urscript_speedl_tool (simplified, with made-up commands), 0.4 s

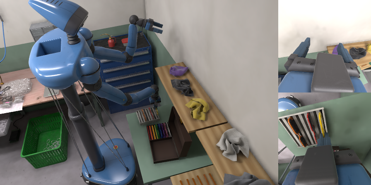R 21 1365 1339, 0 100 0, 97 0 24, 4. L 105 720 1572, 92 37 -9, -9 0 -100, 94. Base. Camera 1463, -6 66 75, 100 9 0

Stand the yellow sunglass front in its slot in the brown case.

right: speedl(in_tool([-0.102, -0.035, -0.052, 0.00, -0.02, 0.05]), a=5)
right: rq_move(242)
left: speedl(in_tool([0.000, 0.000, 0.000, 0.00, 0.00, 0.00]), a=5)
left: rq_move(0)
set_base([0.000, 0.000, 0.000])
